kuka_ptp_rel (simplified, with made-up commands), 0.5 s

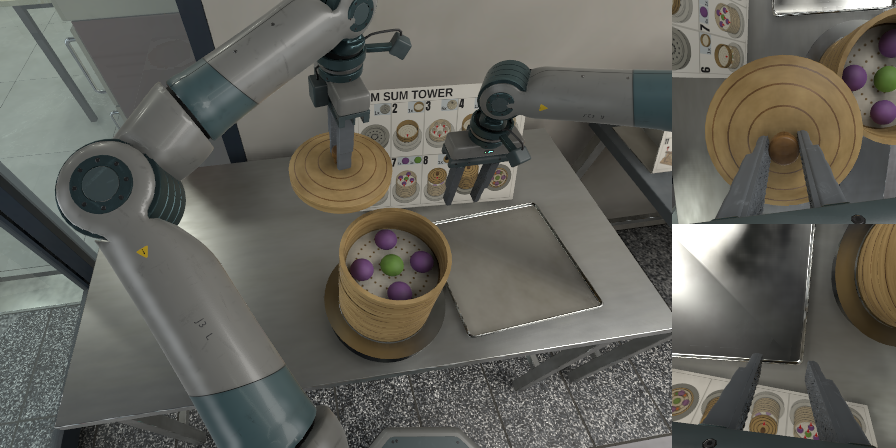R joints 116 12 -112 85 -62 78 57, 627 -6 178, 0 0 -100, -14 99 0, 49. L joints 120 39 -95 89 113 -104 -21, 609 252 322, 1 0 -100, -95 -30 -1, 31. Torso joints 580. Base. Camera 122 256 802, 57 1 -82, 0 -100 -1

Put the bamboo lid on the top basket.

R: PTP_REL {A1 0.03, A2 -0.01, A3 0.03, A4 -0.11, A5 0.06, A6 0.09, A7 -0.08}
L: PTP_REL {A1 4.08, A2 0.24, A3 1.68, A4 18.70, A5 7.49, A6 5.71, A7 18.64}
L: GRIP(15.8)
SET_torso({t1 -0.9})
